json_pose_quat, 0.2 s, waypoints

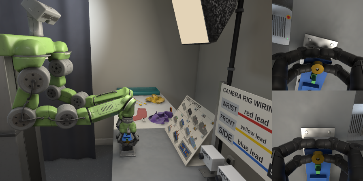R 483 -84 54, 0 0 -100, -100 0 0, 0, tips 19 -10 125, 18 4 122, -18 17 129, -18 -17 129. L 482 96 53, -1 -1 -100, 98 20 -1, 0, tips 18 10 126, 18 -4 123, -18 -17 129, -18 17 129. Base. Camera 406 -982 604, 13 96 -25, 99 -13 2
{"right": {"position": [0.483, -0.084, 0.054], "rotation": [0.002, -0.707, 0.707, 0.000], "gripper": 0.000, "thumb": [0.019, -0.010, 0.125], "index": [0.018, 0.004, 0.122], "middle": [-0.018, 0.017, 0.129], "ring": [-0.018, -0.017, 0.129]}, "left": {"position": [0.482, 0.096, 0.053], "rotation": [0.002, -0.632, -0.775, 0.005], "gripper": 0.000, "thumb": [0.018, 0.010, 0.126], "index": [0.018, -0.004, 0.123], "middle": [-0.018, -0.017, 0.129], "ring": [-0.018, 0.017, 0.129]}, "base": [0.000, 0.000, 0.000]}

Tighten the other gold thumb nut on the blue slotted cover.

{"right": {"position": [0.475, -0.082, 0.055], "rotation": [0.001, -0.526, 0.850, -0.001], "gripper": 0.015, "thumb": [0.019, -0.016, 0.130], "index": [0.018, 0.016, 0.131], "middle": [-0.018, 0.015, 0.131], "ring": [-0.018, -0.016, 0.131]}, "left": {"position": [0.490, 0.096, 0.054], "rotation": [-0.002, -0.796, -0.606, 0.001], "gripper": 0.015, "thumb": [0.018, 0.016, 0.130], "index": [0.018, -0.016, 0.131], "middle": [-0.018, -0.016, 0.131], "ring": [-0.018, 0.016, 0.131]}}
